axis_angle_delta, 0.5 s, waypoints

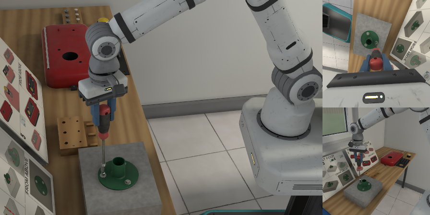R 602 142 284, 0 1 -100, 86 51 0, 31. Base. Camera 573 1061 1065, -10 -77 -63, -100 6 7

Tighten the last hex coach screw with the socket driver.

position: 0.0 0.0 -1.2; rotation: -0.01 -0.01 1.00 37.4; gripper: 0.0
base: 0.0 0.0 0.0
